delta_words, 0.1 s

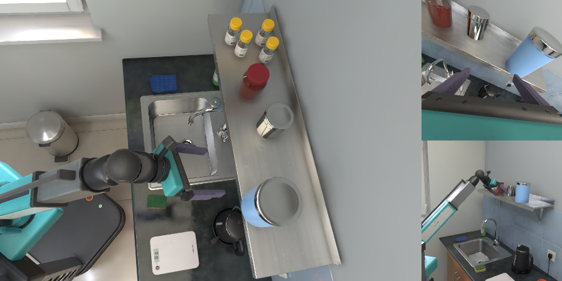R 106 789 171, 79 60 11, 32 -26 -91, 128. Camera 2359, 13 94 31, 99 -13 0

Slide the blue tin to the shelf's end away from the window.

R right 21 up 24 near 46 tipaway 7 cw 5 tipright 2
